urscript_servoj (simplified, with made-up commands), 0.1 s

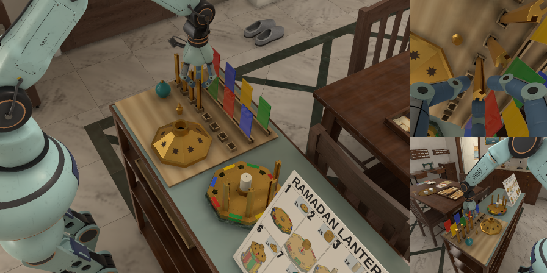R joints -3 36 92 0 47 3, 536 32 136, -1 0 -100, 100 0 -1, 25, tips 0 -21 146, 18 10 146, -18 10 146. Torso joints 310. Base. Camera 29 -915 1052, 33 59 -74, 87 -50 -1
servoj([-0.0582, 0.6245, 1.6107, -0.0067, 0.8269, 0.0605])
rq_move(209)
set_thumb([0.000, -0.021, 0.146])
set_index([0.018, 0.010, 0.146])
set_middle([-0.018, 0.010, 0.146])
set_torso([0.310])
set_base([0.000, 0.000, 0.0000])

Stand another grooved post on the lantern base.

servoj([-0.0580, 0.6313, 1.6131, -0.0067, 0.8156, 0.0603])
rq_move(219)
set_thumb([0.000, -0.019, 0.146])
set_index([0.016, 0.009, 0.146])
set_middle([-0.016, 0.009, 0.146])
